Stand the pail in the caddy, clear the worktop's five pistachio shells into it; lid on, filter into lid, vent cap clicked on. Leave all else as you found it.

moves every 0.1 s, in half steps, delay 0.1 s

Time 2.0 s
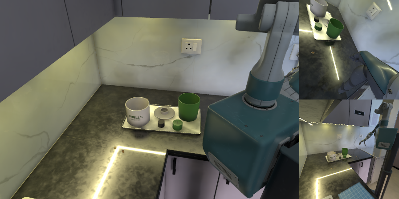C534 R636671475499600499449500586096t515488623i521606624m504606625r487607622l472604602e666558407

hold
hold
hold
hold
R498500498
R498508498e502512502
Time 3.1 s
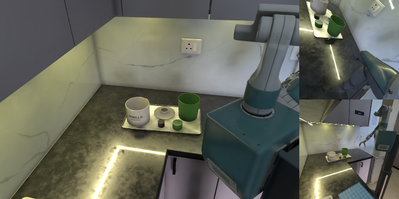C534 R636679475499600499449500586096t515488623i521606624m504606625r487607622l472604602e667565408

R498540500e502544502
R498538498e500542502
R498538496e500542502
R498538498e500542502
R498540498e500544502
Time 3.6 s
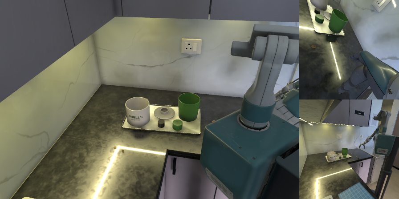C534 R636690475499600499449500586096t515488623i521606624m504606625r487607622l472604602e667576408

R498542498e500546502
R498544498e500546502
R498542498e500546502
R498542500e502548502
R498542500e502546502
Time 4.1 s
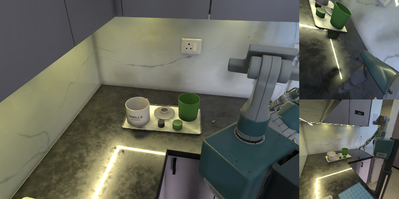C534 R636702475499600499449500586096t515488623i521606624m504606625r487607622l472604602e667588408

R498540498e500544502
R498532498e496536500
R498520498e494524498
hold
hold
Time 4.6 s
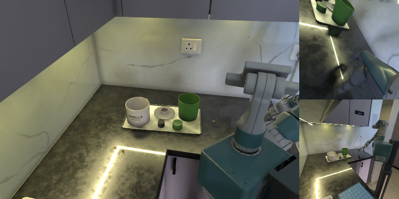C534 R636710476499600499449500586096t515488623i521606624m504606625r487607622l472604602e666597408

hold
hold
hold
R480482508500502500500
R458464520500504500500
R436450532500508500500
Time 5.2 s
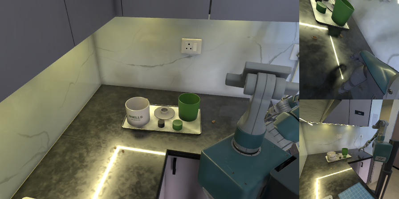C534 R636710476499600499449500586096t515488623i521606624m504606625r487607622l472604602e665596408

R422444542500512500500
R414442546500514500500
R412442544502514500500
R412442544502514500500
R416444542502516500500
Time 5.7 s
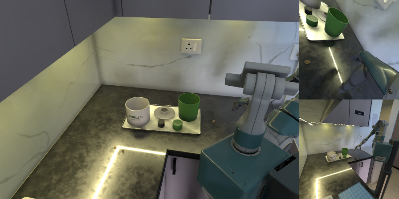C534 R615695487499600499459500591096t515488623i521606624m504606625r487607622l472604602e649583418

R434460532500512500500
R456474520500508500500
R470482514502506502500
R472482512502506502500e492500508
R472482512502506500500e500504508
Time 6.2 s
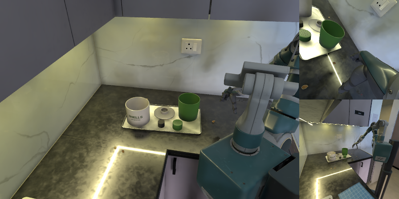C534 R600685495500600499468500595096t515488623i521606624m504606625r487607622l472604602e630573424

R466482516500506500500e498504512
R442476528500510500500e492510522
R418472540500514500500e492520538
R402474546500516500500e492532552
R400478548500516500500e490542564
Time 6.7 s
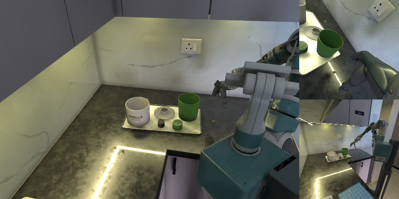C534 R590680501500600500475500597096t515488623i521606624m504606625r487607622l472604602e628575429

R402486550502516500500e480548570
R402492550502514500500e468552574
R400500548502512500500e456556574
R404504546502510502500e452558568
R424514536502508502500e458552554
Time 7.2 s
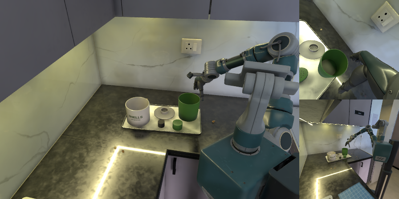C534 R561677517501600500490500599096t515488623i521606624m504606625r487607622l472604602e621587447

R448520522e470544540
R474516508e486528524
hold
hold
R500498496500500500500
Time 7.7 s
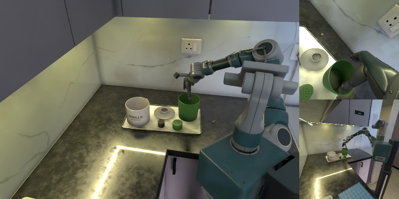C534 R550681523500600500493500600096t515488623i521606624m504606625r487607622l472604602e614595456

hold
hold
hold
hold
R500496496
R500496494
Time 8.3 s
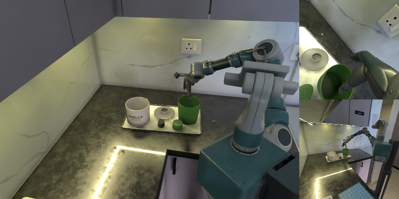C534 R550680523500600500493500600096t515488623i521606624m504606625r487607622l472604602e614595455

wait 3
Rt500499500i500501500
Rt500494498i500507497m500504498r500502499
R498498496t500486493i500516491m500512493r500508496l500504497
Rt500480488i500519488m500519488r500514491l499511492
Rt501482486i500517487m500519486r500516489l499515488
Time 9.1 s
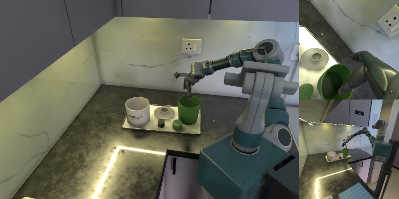C534 R550680522500600500493500600096t515482621i521611622m504611623r487609620l472605602e614595455

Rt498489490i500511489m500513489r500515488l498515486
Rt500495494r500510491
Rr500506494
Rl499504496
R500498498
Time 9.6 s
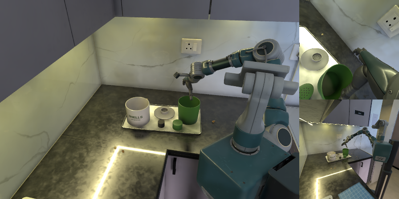C534 R550680522500600500493500600096t515464607i521629608m504630608r487629605l471620590e614595455

R502496500502498500500r500501500l499504496
R506490504504496498500l499503496
R512482508508492498500
R516476512512488496500
R522470514514484494500l500501499e518490486
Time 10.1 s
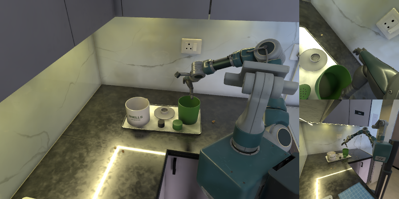C534 R551678524501600503490497599096t515464607i521629607m504630608r487631604l469624584e615595455

R524462518518480492500e522486482
R530456520522476490500e528488482
R534452520524472486500e536488480
R538448520526470484500e540490476
R542444518530466482500e544490472
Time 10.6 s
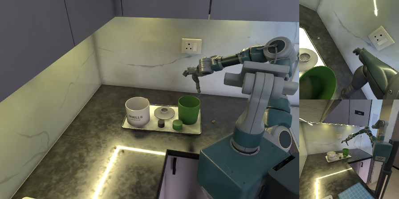C534 R559668530507598521470482594096t515464607i521629607m504630608r487631604l469625583e623591450

R544442514532464478500e550492468
R546440510532462476500e552494466
R546442506534458472500e554498464
R546444500536456470500e558502460
R542450490538454466500e560508458
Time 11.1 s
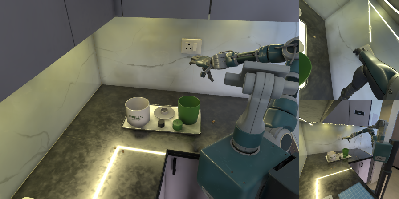C534 R571653535514585551436468570096t515464607i521629607m504630608r487631604l469625583e636589440

R538456482540452464500e562514458
R534462474542450460500e562520458
R528468468542450460500
R520474462544448460500
R512480456546446458500
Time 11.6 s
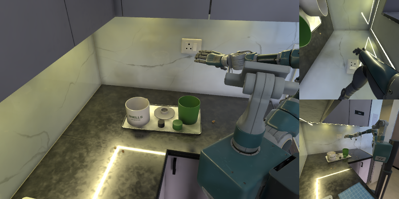C534 R580641532507556583405478523096t515464607i521629607m504630608r487631604l469625583e652593429

R504486452548446458500
R494492446550444460500
R484502438552442462500
R476508432556440462500
R466514426560438460500e534572494
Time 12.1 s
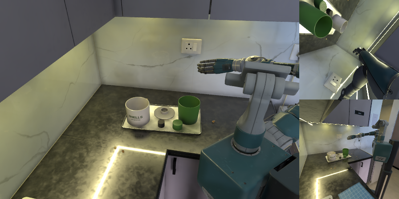C534 R579637519474517595406517471096t515464607i521629607m504630608r487631604l469625583e666606420

R458520422562436460500e528574500
R452528418564434462500e520574508
R450532414566434462500e512570514
R448536412568432464500e506566520
R450540412568432464500e498564528
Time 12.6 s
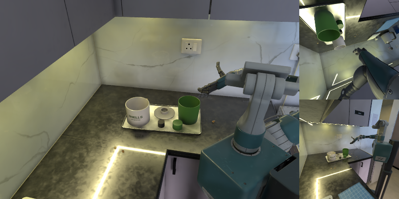C534 R566642498424487564447570452096t515464607i521629607m504630608r487631604l469625583e673624421

R454544416570432464500e492558532
R458544422572432464500e488548536
R466546428570432464500e480538542
R474546436570432464500
R480546446568434464500
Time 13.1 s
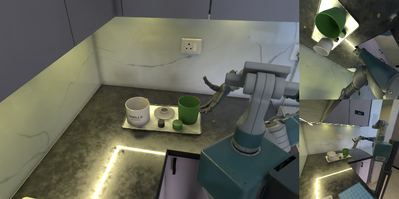C534 R554654474400496499496600492096t515464607i521629607m504630608r487631604l469625583e670638429

R488542458566438464500e472518542
R494536470564440462500
R500530482564444462500
R504524494560448462500
R508516502556452462500e470496536
